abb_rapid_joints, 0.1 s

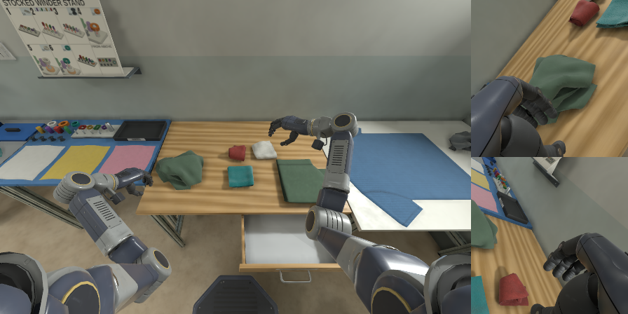R joints 12 44 6 71 53 -88 -60, 619 -169 421, 24 35 -91, 52 74 43, 45, tips 15 17 124, 21 77 125, 4 76 125, -12 78 122, -28 79 109. L joints 18 21 28 94 30 -96 -64, 460 366 294, 8 -4 -100, -90 42 -9, 30, tips 14 -25 124, 21 -69 125, 4 -69 125, -13 -70 122, -28 -72 109. Torso joints 688. Base. Head 0 49. Camera 112 0 886, 66 0 -75, 0 -100 0
T_ROB_R: MoveAbsJ [12.1,43.6,6.2,71.5,53.3,-87.9,-60.4], vmax, fine, tool0;
T_ROB_R: g_MoveTo 44.8;
T_ROB_R: Set_thumb [14.8,16.7,124.3];
T_ROB_R: Set_index [21.2,76.7,125.4];
T_ROB_R: Set_middle [3.6,76.4,125.3];
T_ROB_R: Set_ring [-12.1,77.6,121.7];
T_ROB_R: Set_little [-27.6,79.1,109.0];
T_ROB_L: MoveAbsJ [18.3,20.7,28.0,93.7,30.2,-95.6,-63.5], vmax, fine, tool0;
T_ROB_L: g_MoveTo 29.6;
T_ROB_L: Set_thumb [14.5,-24.5,123.9];
T_ROB_L: Set_index [21.1,-69.2,125.3];
T_ROB_L: Set_middle [3.6,-68.9,124.9];
T_ROB_L: Set_ring [-12.7,-70.0,121.7];
T_ROB_L: Set_little [-27.9,-72.0,109.4];
Set_torso [687.8];
Set_base [0.0,0.0,0.0];
Set_head [0.1,48.8];

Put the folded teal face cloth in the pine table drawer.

T_ROB_R: MoveAbsJ [12.1,43.8,6.1,71.6,53.3,-88.0,-60.1], vmax, fine, tool0;
T_ROB_R: g_MoveTo 45.1;
T_ROB_R: Set_thumb [14.8,16.6,124.3];
T_ROB_R: Set_index [21.1,76.7,125.4];
T_ROB_R: Set_ring [-12.1,77.2,121.7];
T_ROB_R: Set_little [-27.6,78.6,108.8];
T_ROB_L: MoveAbsJ [18.4,21.3,27.9,94.5,30.0,-96.8,-62.8], vmax, fine, tool0;
T_ROB_L: g_MoveTo 29.8;
T_ROB_L: Set_thumb [14.6,-24.3,123.9];
T_ROB_L: Set_middle [3.7,-69.0,124.8];
T_ROB_L: Set_little [-27.9,-72.2,109.4];
Set_torso [680.8];
Set_base [0.0,0.1,0.0];
Set_head [0.0,48.8];
